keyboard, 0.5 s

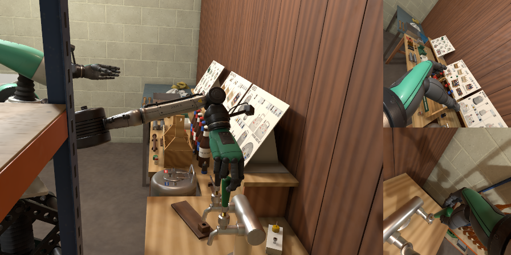R 119 374 703, 0 100 0, 33 0 -94, 22, tips 16 28 124, 23 62 125, 6 67 126, -10 40 60, -22 40 54. L -357 217 1455, 99 8 -8, -7 -2 -100, 96, tips 15 12 123, 21 -106 124, 4 -106 125, -13 -107 122, -28 -104 102. Base. Camera 1494, 2 31 95, 100 -6 0

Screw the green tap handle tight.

R> q1 z6 thumb 1 -2 0 index 0 5 0 middle 0 2 0 ring 0 0 3 little -1 0 2
